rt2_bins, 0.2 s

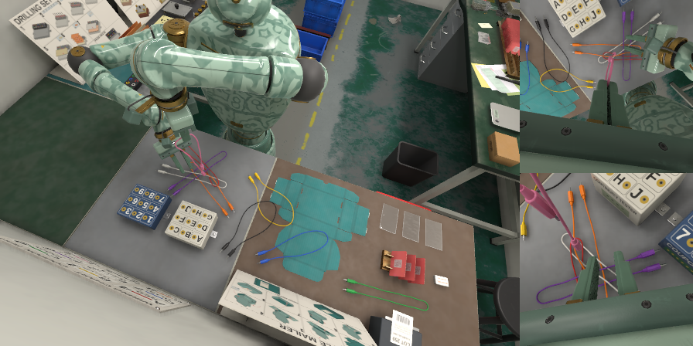R 464 -63 109, 32 50 -81, 84 -55 0, 22. L 484 9 371, 0 0 -100, -67 -74 0, 2. Base. Camera 762 284 875, -44 -11 -89, -35 93 6

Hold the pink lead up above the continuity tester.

0 138 130 126 129 126 128 205 128 127 107 128 128 111 254 128 128 128
